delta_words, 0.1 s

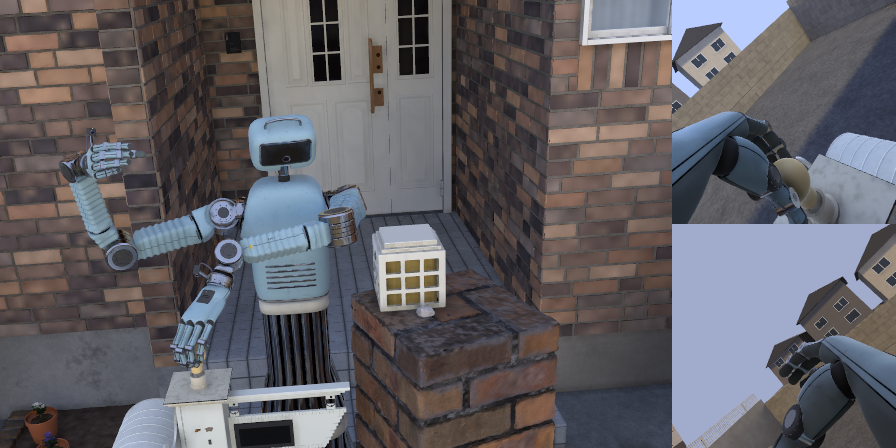R -512 385 1638, 100 3 7, 7 -32 -95, 108, tips 16 23 126, 25 155 127, 7 155 127, -11 156 122, -28 156 103. L -376 825 1434, 1 100 0, 40 -1 92, 62, tips 16 -50 128, 25 -128 127, 6 -128 127, -11 -129 123, -28 -131 106. Camera 2122, -2 34 94, 100 6 0

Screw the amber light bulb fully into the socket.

R left 1 L left 3 up 1 near 1 ccw 22 open 1t500501500i500500500m500500500r500500500l500499500
